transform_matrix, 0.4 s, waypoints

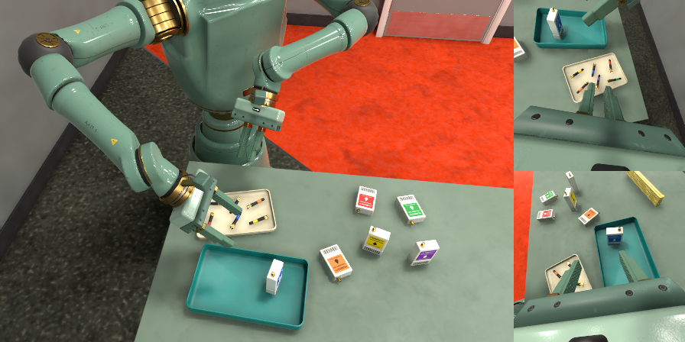R 583 -387 137, 55 47 -69, 66 -75 1, 69. L 448 -242 137, 30 -60 -74, -90 -44 -1, 17. Camera 942 -617 791, -51 42 -75, 63 78 1
right matrix: 0.519 0.657 0.547 0.583 0.462 -0.754 0.468 -0.387 0.720 0.010 -0.694 0.137; gripper: 0.069
left matrix: 0.322 -0.897 0.303 0.448 -0.665 -0.442 -0.602 -0.242 0.674 -0.008 -0.739 0.137; gripper: 0.017

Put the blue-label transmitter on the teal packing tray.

done
